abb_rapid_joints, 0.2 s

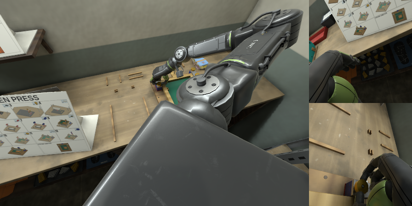R joints 65 110 -99 113 121 -28 -55, 284 -463 860, 0 0 -100, 86 51 0, 9, tips 15 30 106, 18 63 108, 7 45 63, -10 43 56, -22 42 50. L joints -15 52 37 133 74 -89 -4, 329 357 969, 0 -1 -100, -91 42 0, 96, tips 15 12 123, 21 -106 124, 4 -106 125, -13 -107 122, -28 -104 102. Torso joints 424. Base. Head -57 57. Camera 57 -59 1379, 29 -45 -84, -84 -54 0
T_ROB_R: MoveAbsJ [64.9,109.9,-98.7,112.7,121.1,-27.8,-55.1], vmax, fine, tool0;
T_ROB_R: g_MoveTo 9.3;
T_ROB_R: Set_thumb [15.2,29.8,106.5];
T_ROB_R: Set_index [17.7,63.4,107.9];
T_ROB_R: Set_middle [6.5,44.8,62.7];
T_ROB_R: Set_ring [-10.4,43.0,55.7];
T_ROB_R: Set_little [-21.9,41.9,50.5];
T_ROB_L: MoveAbsJ [-14.9,52.2,36.5,132.6,74.4,-88.9,-4.4], vmax, fine, tool0;
T_ROB_L: g_MoveTo 96.0;
T_ROB_L: Set_thumb [15.0,12.0,123.1];
T_ROB_L: Set_index [21.1,-105.7,124.2];
T_ROB_L: Set_middle [4.0,-106.2,125.3];
T_ROB_L: Set_ring [-12.6,-106.9,121.5];
T_ROB_L: Set_little [-28.2,-104.4,102.2];
Set_torso [423.6];
Set_base [0.0,0.0,0.0];
Set_head [-57.2,57.4];

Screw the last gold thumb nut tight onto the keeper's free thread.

T_ROB_R: MoveAbsJ [63.6,110.3,-98.1,113.6,119.7,-26.0,-52.0], vmax, fine, tool0;
T_ROB_R: g_MoveTo 0.0;
T_ROB_R: Set_thumb [21.1,51.8,93.5];
T_ROB_R: Set_index [23.0,40.3,93.8];
T_ROB_R: Set_middle [6.5,44.8,62.6];
T_ROB_R: Set_ring [-10.1,42.5,55.9];
T_ROB_R: Set_little [-21.4,41.4,50.7];
Set_base [0.1,-0.1,0.0];
Set_head [-57.2,57.3];
